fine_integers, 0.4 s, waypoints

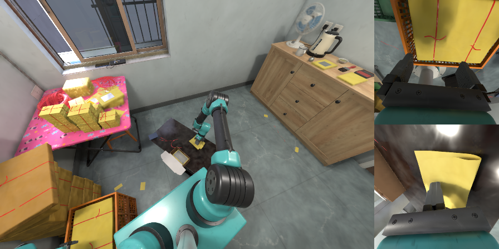R 430 -437 436, -11 49 -86, 19 -84 -50, 0. L 227 528 607, 0 0 -100, 93 -36 0, 94. Camera 30 -42 1492, 48 -34 -81, -58 -82 0
43006,-43729,43610,-25996,-2837,777,0,22707,52754,60653,25903,17771,7,9400

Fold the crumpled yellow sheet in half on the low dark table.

42916,-44777,46303,-26056,-2821,774,0,22710,52750,60656,25905,17773,6,9400
